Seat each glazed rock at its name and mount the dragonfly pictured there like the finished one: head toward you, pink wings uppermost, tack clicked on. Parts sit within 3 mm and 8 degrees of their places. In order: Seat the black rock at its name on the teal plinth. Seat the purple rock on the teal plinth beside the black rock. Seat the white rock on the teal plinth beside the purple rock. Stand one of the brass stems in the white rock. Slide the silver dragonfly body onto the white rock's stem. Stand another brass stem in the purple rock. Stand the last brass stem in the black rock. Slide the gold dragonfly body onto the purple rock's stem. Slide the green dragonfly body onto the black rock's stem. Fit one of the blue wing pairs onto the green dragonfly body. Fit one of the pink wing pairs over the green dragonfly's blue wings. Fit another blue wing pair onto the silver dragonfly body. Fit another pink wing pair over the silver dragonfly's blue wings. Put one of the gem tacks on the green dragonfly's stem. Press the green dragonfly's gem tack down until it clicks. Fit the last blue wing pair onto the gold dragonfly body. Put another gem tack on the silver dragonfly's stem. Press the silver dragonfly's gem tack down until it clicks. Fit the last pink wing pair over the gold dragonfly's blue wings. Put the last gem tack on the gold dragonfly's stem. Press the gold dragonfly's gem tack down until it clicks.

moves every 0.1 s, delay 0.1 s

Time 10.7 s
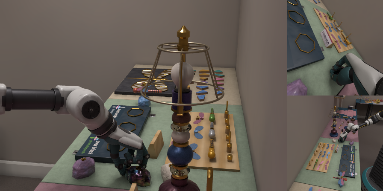C518 R486629488500600500590500543009t515539624i524548625m506578625r490540566l478539560e389562456

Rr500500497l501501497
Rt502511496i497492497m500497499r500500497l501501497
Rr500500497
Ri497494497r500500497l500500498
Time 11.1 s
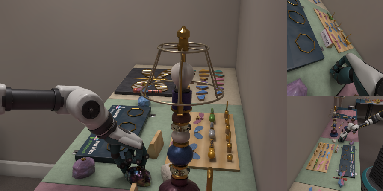C518 R486629488500600500590500543001t514545622i524548625m506573624r490540561l479540555e389562456

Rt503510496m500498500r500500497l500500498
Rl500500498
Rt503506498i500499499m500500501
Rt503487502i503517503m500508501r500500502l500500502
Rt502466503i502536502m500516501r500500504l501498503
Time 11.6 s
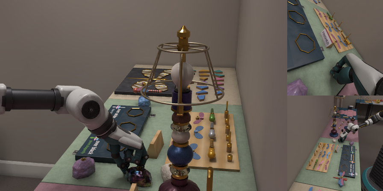C518 R486629488500600500590500543001t513544622i523548625m506572624r490540559l479540553e389562456

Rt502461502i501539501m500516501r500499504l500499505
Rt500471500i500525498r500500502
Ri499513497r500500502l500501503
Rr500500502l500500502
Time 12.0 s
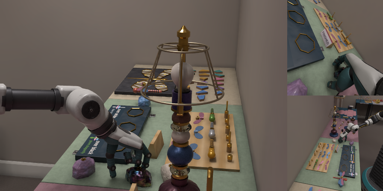C518 R486629488500600500590500543066t515506625i525586627m506589625r490539563l478539558e389562456

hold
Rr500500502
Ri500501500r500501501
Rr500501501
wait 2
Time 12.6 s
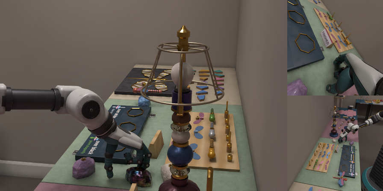C518 R486629488500600500590500543071t515504624i524590625m506590625r490540566l478539560e389562456

R499492500
R499485500
R499479501
R499478501500500501500
R499479501
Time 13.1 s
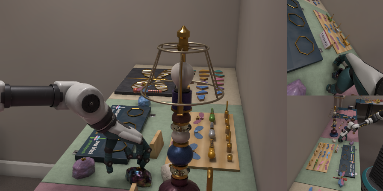C518 R486623488500600500590500543071t515504624i524590625m506590625r490540566l478539560e389559452

R500483501
R499490501
hold
hold
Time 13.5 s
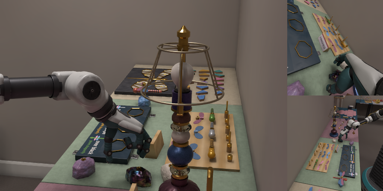C518 R486618489499600500590500543071t515504624i524590625m506590625r490540566l478539560e390556450

R500499500
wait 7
R500498501
hold
R500498500
hold
hold
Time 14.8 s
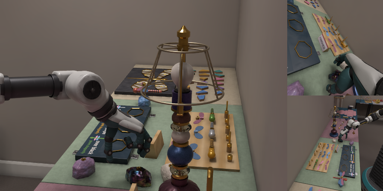C518 R486618488499600500590500543071t515504624i524590625m506590625r490540566l478539560e390556450

hold
R500496500499498499500t500505500i500497500m500498499
R501494499498495499500t501515500i499492500m500493499r500500498l501500498
R503493498497492498500t500508500i500495500m500496500r499500500l501500500
R505494497497490498500t500498500i500500501m500500501r500500501
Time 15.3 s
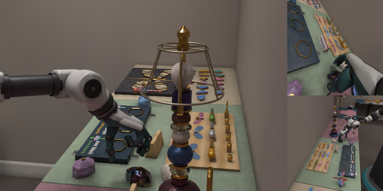C518 R487617487501600498587500549056t515514624i523584625m506585625r490540565l479539559e391555449

R506496496496487498500i500503500l500500501
R506496495495485497500t500494500
R506497495495484496500
R507498495496484496500
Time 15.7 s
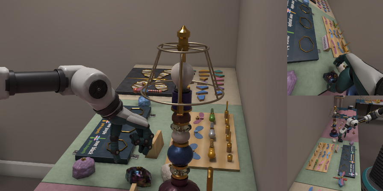C518 R490616485506600492576500565065t515507624i524587625m506587626r490540566l479539560e394553448

R507499494496484495500
R506499494496484495500
R505500495496486496500
R504501496497488497500
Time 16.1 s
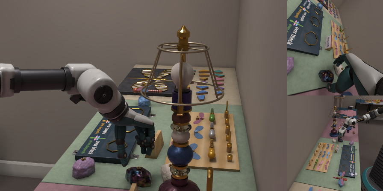C518 R493616483514598489562500578065t515507624i523587625m506587626r490540566l479539560e397551448

R503503497498492498500
R502503499499494498500
hold
hold
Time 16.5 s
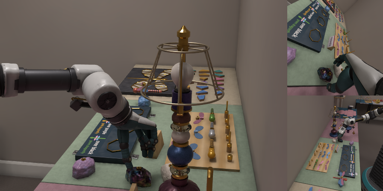C518 R495618481518598489553500585065t515507624i523587625m506587626r490540566l479539560e399551450

hold
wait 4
R499506499500498500500
R499514499500497500500
R499520499500497500500
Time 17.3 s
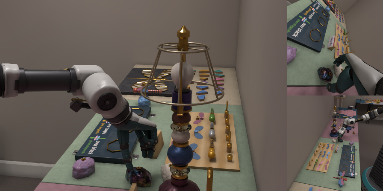C518 R494619481518598489552500585065t515507624i523587625m506587626r490540566l479539560e399551450

R499520500
R499516501
R498510501
R499504501
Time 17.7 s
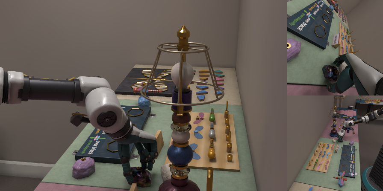C518 R494628481518598490550500587065t515507624i523587625m506587626r490540566l479539560e400555456

hold
hold
Rt500505500i500494500m500495500
hold
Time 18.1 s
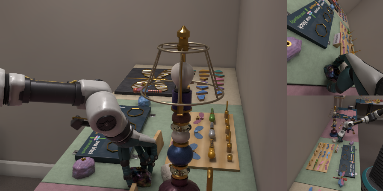C518 R494629481518598489550500587065t515507624i523587625m506587626r490540566l479539560e400555457

Rt500505500i500495500m500495500
Rt500504500i500495500m500495500
Rt500504500i500495500m500494500
Rt500504500i500495500m500494500
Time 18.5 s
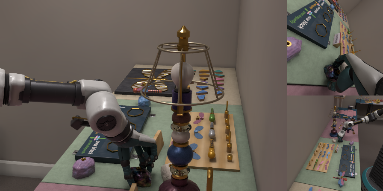C518 R494629481518598489550500587052t515513624i523579625m506580626r490540566l479539560e400555457

Rt500504500i501500500m500494500
Rt500504500i500501500m500494500
Rt500499500i500499500m500499499
Rt501513498i499493499m500494497r500500498l500500499
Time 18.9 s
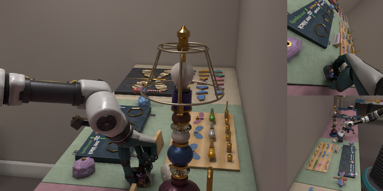C518 R494629481518598489550500587046t515516624i524578625m506575626r490540566l479539560e400555457

Rt502527494i499486498m499488496r500500497l500500497
Rt503536489i498483496m499483494l501500497
Rr500500497
Rt502535489i498481496m500482494r500500497l501501497
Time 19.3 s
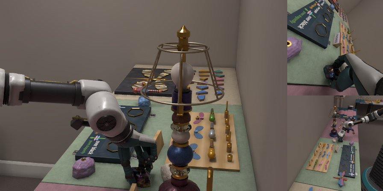C518 R494629481518598489550500587041t516518624i524575625m506573625r491540564l479539557e400555457

hold
Rt502531491i499483497m500483495r500500497l500500498
Rt501524494i499487497m500487496r499500497l500500498
Rl500500498
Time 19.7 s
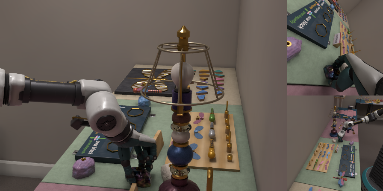C518 R494629481518598489550500587041t515518624i524575625m506573625r491540561l479540554e400555457

R499495500m500487496r500501497l500501498
R499490500t502525494i498488498r500501498
R498485503500502500500t502527493i498487498m500486496l500501499
R497484508500505500500t502531492i498485497m500485495r500501499l500501499
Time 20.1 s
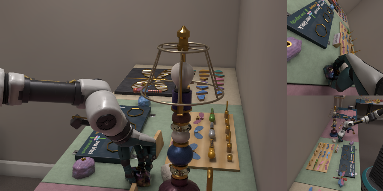C518 R494628481518598489550500587041t515518624i524575625m506573625r490541557l479540552e400555456

R494486514500509500500t502527493i499486497m500486496
R492489519500512500500t502530492i498484497m500484495r500501499l500501499
R491490523500515500500t502533490i498483496m499483494r499502499
R491490525500518499500t503535489i498482496m499482494
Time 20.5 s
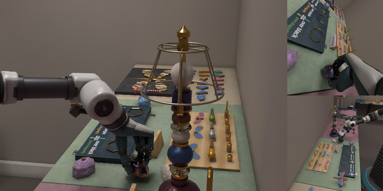C518 R492623486516598487561500579041t515518624i524575625m506573625r490542556l478542551e395557454

R489492527500520500500
R489492528500520500500
R490492528500519500500
R490493527500519499500
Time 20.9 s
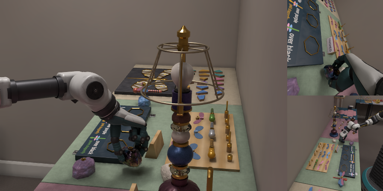C518 R489620495512598484578500563040t515518624i524574625m506573625r490543556l478542551e390564460

R490494527499520499500
R490494527499520500500
R490493527500519500500
R490494526500519500500
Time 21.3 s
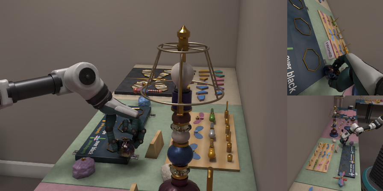C518 R484618507507598480593500536040t515518624i524574625m506573625r490543556l478542551e384573478

R490496526500519500500
R490496527499519500500
R490497525499518500500
R492497522500515499500
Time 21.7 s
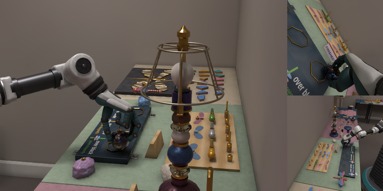C518 R480617518502598479600500509040t515518624i524574625m506573625r490543556l478542551e382576495

R493500517500512500500
R495502512500509500500
R497502507500505500500
hold
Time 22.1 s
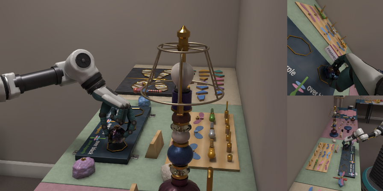C518 R478618524499598479600500493040t515518624i524574625m506573625r490543556l478542551e381575503

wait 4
R498498500
hold
hold
hold
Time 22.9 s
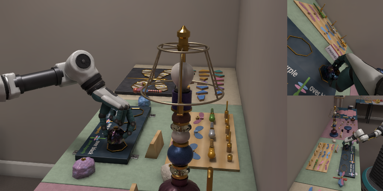C518 R478619524498598479600500493040t515518624i524574625m506573625r490543556l478542551e381576503

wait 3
R500503500501501500500
R500508500502501500500
R500509500
R499506500
R499504500
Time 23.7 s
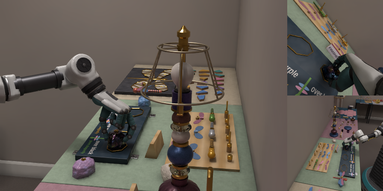C518 R478622524498598481600501492040t515518624i524574625m506573625r490543556l478542551e381575503

R499503500
hold
Rt502535489i497481495m500483494
hold
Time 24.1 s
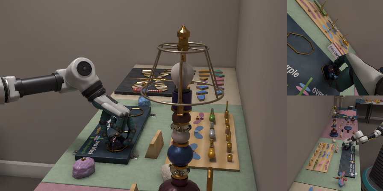C518 R478624524498598481600500492040t515518624i524574625m506573625r490543556l478542551e381576503

hold
R499499500t500518496i499490498m500491497
Rt500501500i501500500m500499500
Rt500498500i501502500m500502500
Rt500496500i500504500m500504500
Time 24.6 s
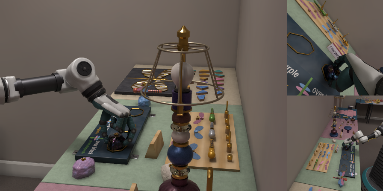C518 R478624524498598481600500492042t515517624i524575625m506573625r490543556l478542551e381575502

Rt500491500i500510500m500510500r500499502l500499501
Rt500491500i500510500m500511500r501496503l501497503
R499498501t500495500i500505500m500507500r500499505l500499504
Rr500499504l501499503
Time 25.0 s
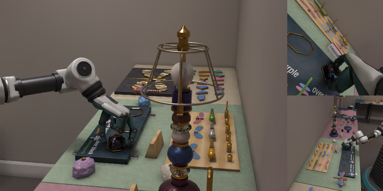C518 R478624524498598481600500492062t515508624i524585626m506584626r490540558l478540553e381576502

R499498501t500501500r500501505l501499506
Rr500499505
Rt500501500
Rm501500500r500500502
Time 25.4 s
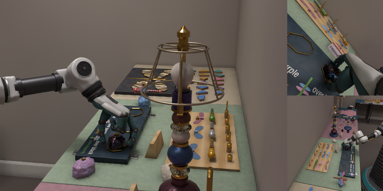C518 R478624524498598481600500492062t515508624i524585626m506585626r490541564l479539558e381575503

Rr500500501
R499497500t500497500i500503500m500503500
R499491500
R498484499
R496478494501503499500
